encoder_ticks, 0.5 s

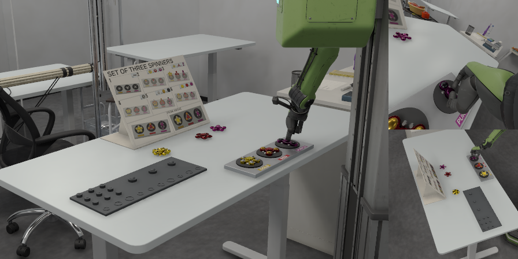R joints -46 47 51 -18 138, -16 -679 37, 15 -4 -99, -25 -97 0, 2, tips 18 33 107, 19 57 108, 6 43 74, -10 40 66. Torso joints 907. Camera 283 1114 668, 2 -95 -32, -100 -2 0
1529,2583,2624,1846,3621,2,18,33,107,19,57,108,6,43,74,-10,40,66,907

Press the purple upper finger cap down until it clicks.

1551,2575,2596,1864,3582,0,18,39,106,19,52,108,6,44,74,-10,40,66,907
